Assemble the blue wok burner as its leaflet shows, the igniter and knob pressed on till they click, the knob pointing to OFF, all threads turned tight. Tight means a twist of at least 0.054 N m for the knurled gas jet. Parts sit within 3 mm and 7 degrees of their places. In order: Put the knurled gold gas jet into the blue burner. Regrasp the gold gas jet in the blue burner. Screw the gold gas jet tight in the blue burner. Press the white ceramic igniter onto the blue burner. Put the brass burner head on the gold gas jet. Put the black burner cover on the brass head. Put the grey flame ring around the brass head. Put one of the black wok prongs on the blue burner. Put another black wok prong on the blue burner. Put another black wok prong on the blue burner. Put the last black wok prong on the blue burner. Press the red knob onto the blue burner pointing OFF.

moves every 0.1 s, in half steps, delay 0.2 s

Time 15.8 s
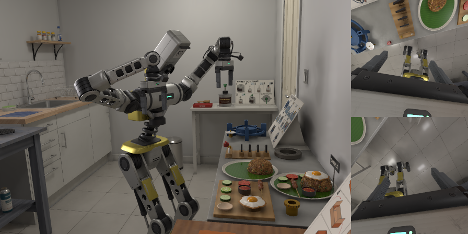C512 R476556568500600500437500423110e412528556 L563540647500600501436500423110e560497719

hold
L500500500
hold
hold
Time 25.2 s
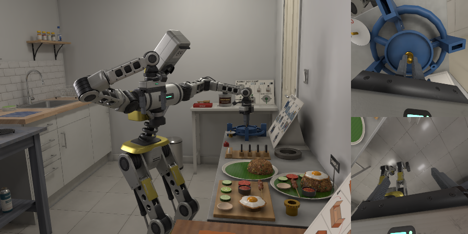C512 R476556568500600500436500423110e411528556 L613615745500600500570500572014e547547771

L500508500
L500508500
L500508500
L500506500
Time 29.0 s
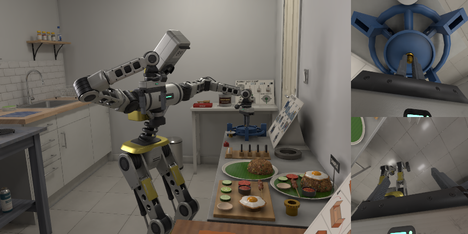C512 R476556568500600500436500423110e411528556 L613618745500600500478500598014e547547771

L500502502500522500500
L500502502500504500500
hold
hold
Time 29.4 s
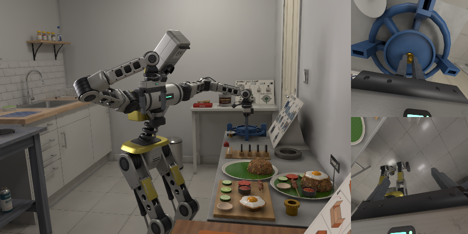C512 R476556568500600500436500423110e411528556 L613618745500600500519500598014e547547771

L500502502500484500511
L500502502500462500500
L502502500500430500500
L502500498500402500500
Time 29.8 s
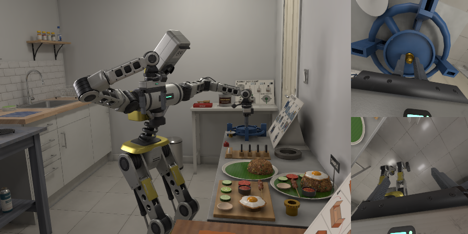C512 R476556568500600500436500423110e411528556 L613618745500600500511500599025e547547771

L500500498500388500500e502504500
L500498500500386500500
L500500500500386500500
L498500500500386500500
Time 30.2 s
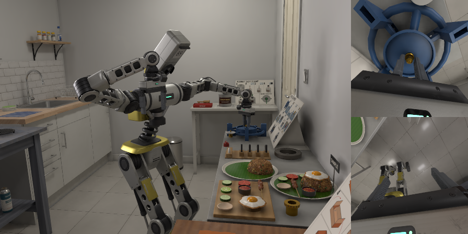C512 R476556568500600500436500423110e411528556 L613618745500600500450500587025e547547771

L500500500500388500500
L500500500500388500500e498506502
L500500500500386500500
L500500498500386500500
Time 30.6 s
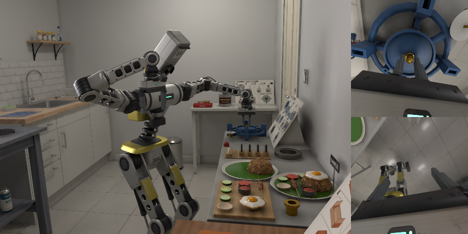C512 R476556568500600500436500423110e411528556 L613618745500600500400500508025e547547771

L500500500500386500500
L500500500500386500500
L500500500500386500500
L500500500500388500500
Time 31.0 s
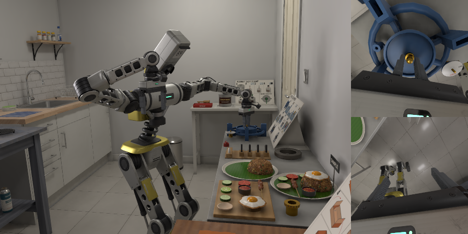C512 R476556568500600500436500423110e411528556 L613618745500600500422500438025e547547771

L500500500500388498500
L500500500500386498500e498504502
L500500500498386500500
L500500500498386500500
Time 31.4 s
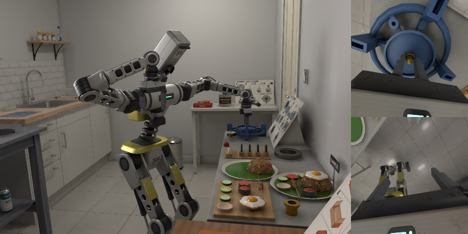C512 R476556568500600500436500423110e411528556 L613618745500600500507500400025e547547771

L500500500500386500500
L500500500500386500500
L500500498500388500500
L500500500500388500500e496504502
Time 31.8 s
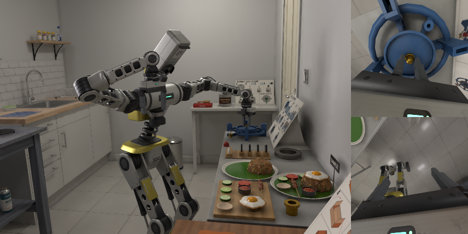C512 R476556568500600500436500423110e411528556 L613618745500600500581500441025e547547771

L500500500500386500500
L500500500500386500500
L500500500500386500500
L500500500500394498500
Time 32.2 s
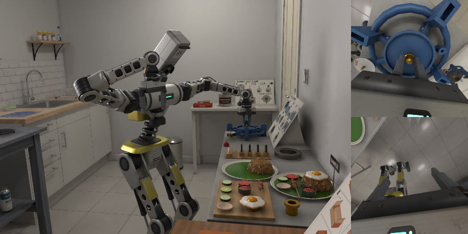C512 R476556568500600500436500423110e411528556 L613618745500600500597500523025e547547771

L500500500500434500500
L500500500500478500500
hold
hold
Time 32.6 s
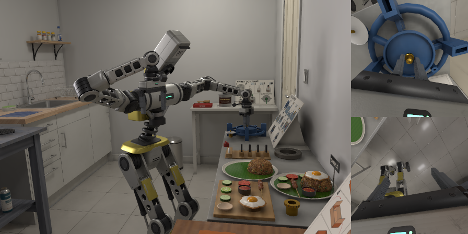C512 R476556568500600500436500423110e411528556 L613618745500600500567500574025e547546771

L500500500500516500485
L500500500500536500500
L500500500500568500500
L500500500500598500500e498508502
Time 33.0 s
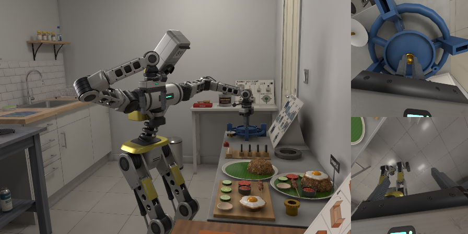C512 R476556568500600500436500423110e411528556 L613618745500600500572500569015e547546771

L500500500500612500500
L500500500500614500500
L500500500500614500500
L500500500500614500500
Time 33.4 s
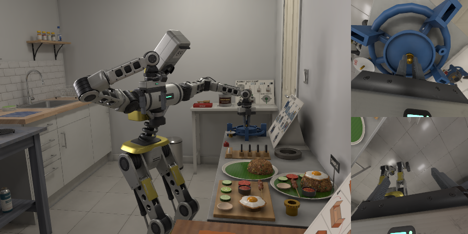C512 R476556568500600500436500423110e411528556 L613618745500600500600500503015e547547771

L500500500500614500500
L500500500500612500500
L500500500502612500500
L498500500502614500500e498506502
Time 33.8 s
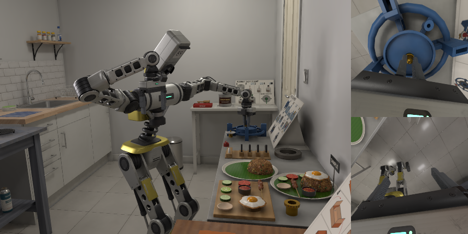C512 R476556568500600500436500423110e411528556 L613618745500600500567500426015e547547771

L498500500500614500500
L498500500500614502500
L498500502502614502500
L498500502500614500500
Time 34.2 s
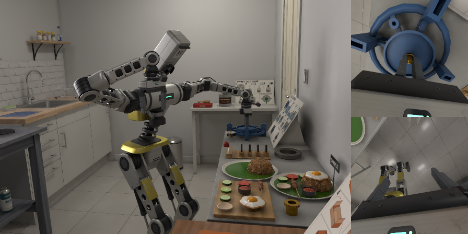C512 R476556568500600500436500423110e411528556 L613618745500600500498500400015e547547771

L498500502500614500500
L498500502502612500500
L500500502502612500500e502506500
L500500502502614500500
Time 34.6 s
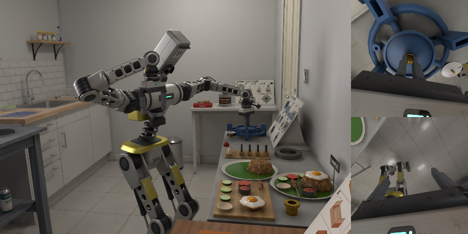C512 R476556568500600500436500423110e411528556 L613618745500600499416500445015e547547771

L500500502502614500500
L500500502502614500500
L500500502500614500500
L500500502500614500500
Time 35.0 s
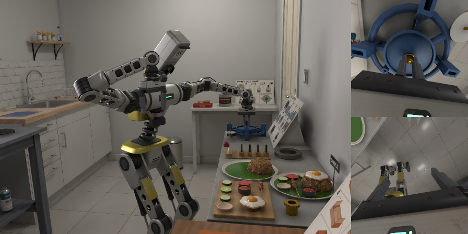C512 R476556568500600500436500423110e411528556 L613618745500600500404500528015e547547771

L500500502502612500500e498506502
L500500502502612500500
L500500502500614500500
L500500502500606500500
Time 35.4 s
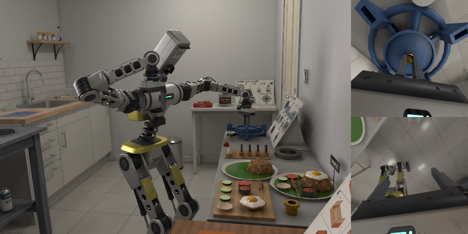C512 R476556568500600500436500423110e411528556 L613618745500600500449500586015e547548771

L500500502500566500500
hold
hold
L500500502500500500500
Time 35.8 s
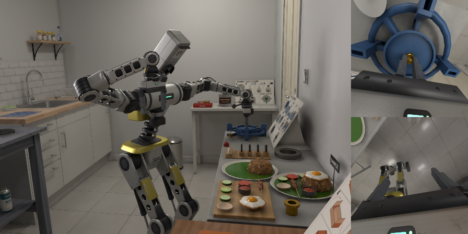C512 R476556568500600500436500423110e411528556 L613618745500600500518500598015e547547771

hold
hold
L500500502500484500510
L500500502500462500500
L500500500500430500500
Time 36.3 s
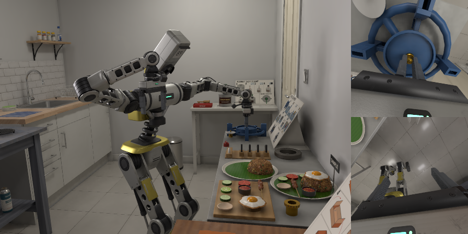C512 R476556568500600500436500423110e411528556 L613618745500600500520500598015e547547771

L500500498500402500500e502504500
L500500498500388500500
L502500500500386500500
L500500500500386500500
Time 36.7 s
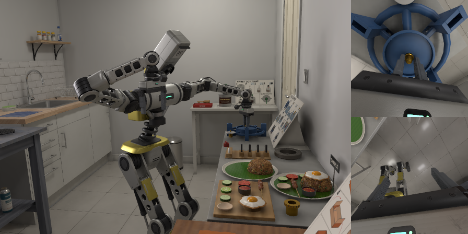C512 R476556568500600500436500423110e411528556 L612618745500600500460500592025e547547771

L500500498500386500500
L500500500500386500500e496504502
L500500500500388500500
L500500500500388500500
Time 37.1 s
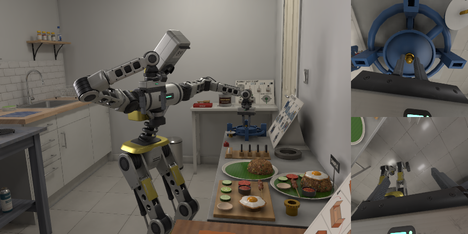C512 R476556568500600500436500423110e411528556 L613618745500600500408500539025e547547771

L500500500500386500500
L500500500500386500500
L500500500500386500500
L500500500500386500500
